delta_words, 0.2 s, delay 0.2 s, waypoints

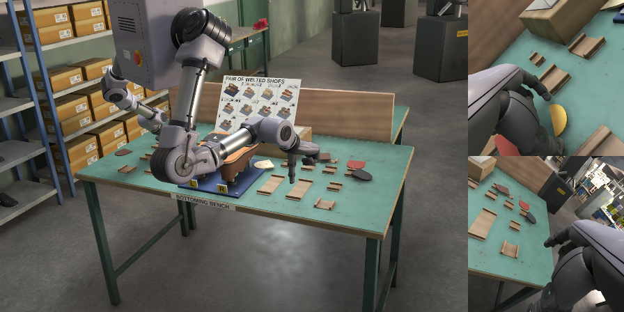R 177 617 1263, 13 99 8, 70 -15 69, 71, tips 16 -12 123, 26 105 125, 5 44 74, -11 40 66, -27 38 59. L -361 825 2003, 1 100 1, -65 1 -76, 39, tips 15 -9 124, 24 -83 126, 5 -43 74, -11 -40 66, -27 -37 60. Base. Camera 837, -3 40 92, 100 7 0

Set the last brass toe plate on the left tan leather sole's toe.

R right 0 cw 1 close 1t500500500i500500500m500500499r500500500l500500500 L right 1 down 10 near 1 tipaway 0 close 1t500499500i500500500m500500500r500500500l500500499 B500500500
